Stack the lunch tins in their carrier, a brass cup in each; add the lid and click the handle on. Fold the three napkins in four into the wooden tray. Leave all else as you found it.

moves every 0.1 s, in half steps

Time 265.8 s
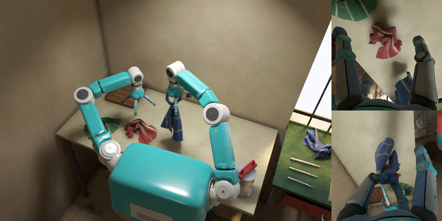C545 R513774540500600499400500492000t500499622i575500622m500511621r425500622e557735484 L462807573500600500510500599126t500573623i592500612m500427623r404500608e401761535

Li504500496
hold
hold
hold
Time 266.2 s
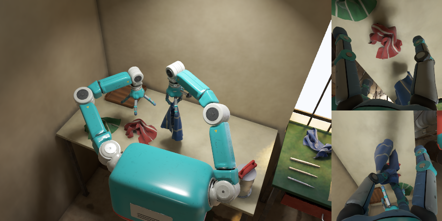C545 R513774540500600499400500492000t500499622i575500622m500511621r425500622e557735484 L462807573500600500510500599126t500573623i592500612m500427623r404500608e401761535

hold
hold
hold
hold
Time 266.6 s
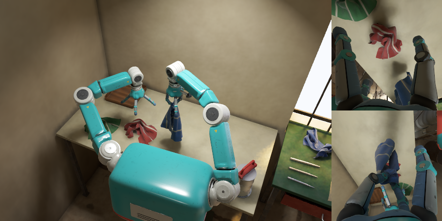C545 R513774540500600499400500492000t500499622i575500622m500511621r425500622e557735484 L462807573500600500510500599126t500573623i592500612m500427623r404500608e401761535

hold
hold
Li502500498
hold
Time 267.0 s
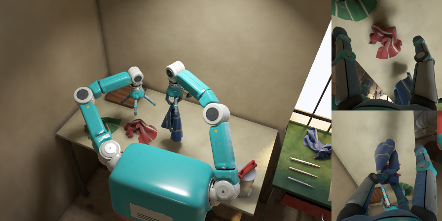C545 R513774540500600499400500492000t500499622i575500622m500511621r425500622e557735484 L462807573500600500510500599126t500573623i592500612m500427623r404500608e401761535

hold
Li502500498
hold
hold
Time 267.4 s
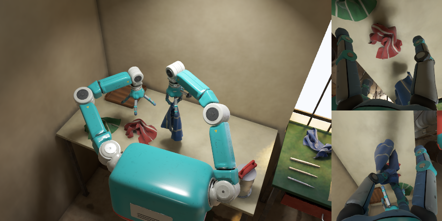C545 R513774540500600499400500492000t500499622i575500622m500511621r425500622e557735484 L462807573500600500510500599126t500573623i590500614m500427623r404500608e401761535

R498498500 Li504500497
R495504503
R492512506
R492514506 Li503500497
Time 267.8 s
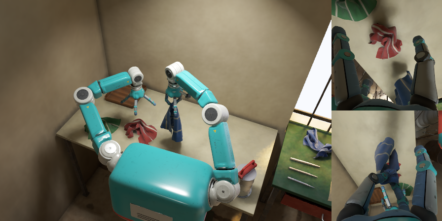C545 R512776541500600499400500492000t500499622i575500622m500511621r425500622e556736485 L462807573500600500510500599126t500573623i593500611m500427623r404500608e401761535

R495508503 Li503500497
Li503500497
hold
hold
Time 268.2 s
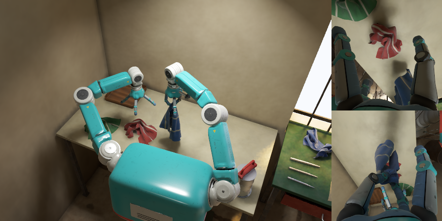C545 R511777541500600499400500492000t500499622i575500622m500511621r425500622e555737485 L462807573500600500510500599126t500573623i593500611m500427623r404500608e401761535

hold
hold
hold
hold
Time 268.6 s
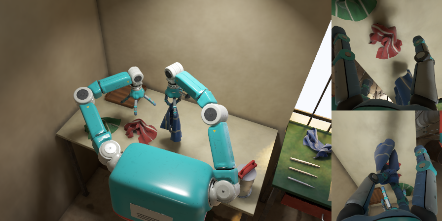C545 R511777541500600499400500492000t500499622i575500622m500511621r425500622e555737485 L462807573500600500510500599126t500573623i593500611m500427623r404500608e401761535

hold
hold
hold
hold
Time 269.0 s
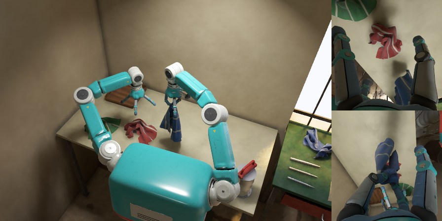C545 R511777541500600499400500492000t500499622i575500622m500511621r425500622e555737485 L462807573500600500510500599126t500573623i594500611m500427623r404500608e401761535

hold
hold
hold
hold
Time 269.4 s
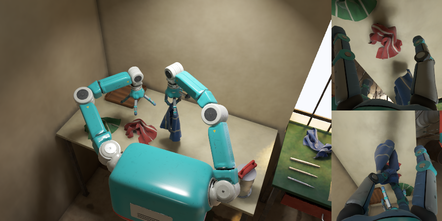C545 R511777541500600499400500492000t500499622i575500622m500511621r425500622e555737485 L462807573500600500510500599126t500573623i594500611m500427623r404500608e401761535

hold
hold
hold
hold
